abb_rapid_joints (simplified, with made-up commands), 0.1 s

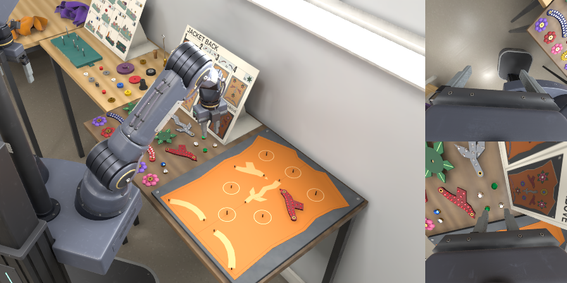R joints 25 32 11 98 -33 50 -40, 460 -352 74, 0 0 -100, 70 -71 0, 35. L joints -22 -4 -24 110 -23 74 5, 340 300 259, 0 0 -100, 0 -100 0, 110. Torso joints 502. Base. Camera -644 -695 1086, 71 21 -68, 29 -96 0
T_ROB_R: MoveAbsJ [25.4,31.7,10.6,97.5,-33.2,50.4,-39.7], v10, fine, tool0;
T_ROB_R: g_MoveTo 35.2;
T_ROB_L: MoveAbsJ [-22.0,-3.9,-23.5,109.9,-22.6,74.4,4.9], v10, fine, tool0;
T_ROB_L: g_MoveTo 110.0;
Set_torso [502.0];
Set_base [0.0,0.0,0.0];

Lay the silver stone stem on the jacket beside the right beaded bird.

T_ROB_R: MoveAbsJ [19.2,35.1,11.2,95.4,-34.2,51.3,-35.0], v300, fine, tool0;
T_ROB_L: MoveAbsJ [-22.0,-3.9,-23.5,109.9,-22.5,74.4,4.8], v10, fine, tool0;
Set_base [0.0,-0.2,0.0];
